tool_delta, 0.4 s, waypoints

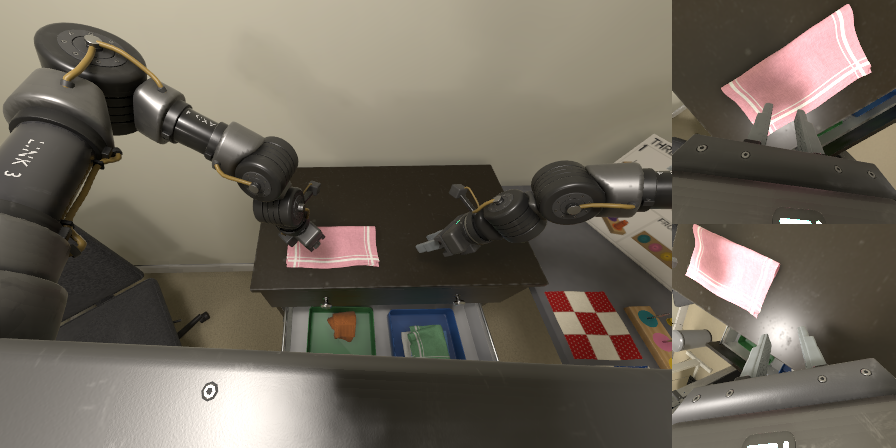R 226 559 306, -44 87 22, 72 20 66, 39. L -65 573 325, 17 96 21, 72 2 -69, 32. Base. Camera 1051, 0 84 54, 100 0 0

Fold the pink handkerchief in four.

R498524479508493543505 L535511502491489463504 B500500500
